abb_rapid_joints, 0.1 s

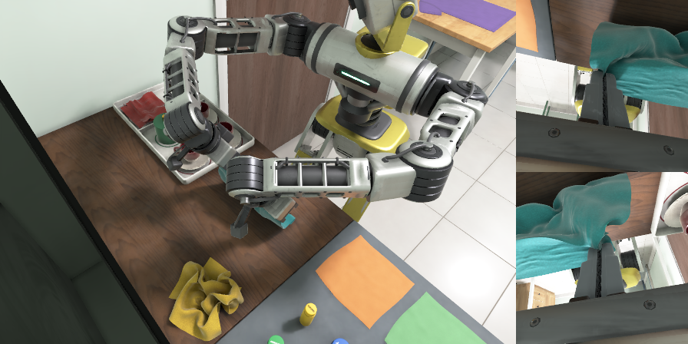R joints 100 31 -99 82 127 -103 61, 404 -134 144, -52 9 -85, -15 -99 -1, 2. L joints 99 5 -101 58 126 -109 46, 430 32 144, -52 7 -85, -15 -99 1, 2. Torso joints 316. Base. Camera 813 236 750, -53 -38 -76, -63 78 5
T_ROB_R: MoveAbsJ [99.5,31.3,-98.8,81.9,126.5,-103.3,61.2], vmax, fine, tool0;
T_ROB_R: g_MoveTo 2.3;
T_ROB_L: MoveAbsJ [99.1,5.3,-100.6,58.3,125.6,-109.3,46.5], vmax, fine, tool0;
T_ROB_L: g_MoveTo 2.1;
Set_torso [316.5];
Set_base [0.0,0.0,0.0];

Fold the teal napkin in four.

T_ROB_R: MoveAbsJ [97.9,28.8,-99.1,75.1,124.5,-104.8,56.9], vmax, fine, tool0;
T_ROB_R: g_MoveTo 5.3;
T_ROB_L: MoveAbsJ [97.2,0.6,-101.4,47.6,122.9,-111.6,40.7], vmax, fine, tool0;
T_ROB_L: g_MoveTo 0.0;
Set_base [-0.2,0.0,0.0];
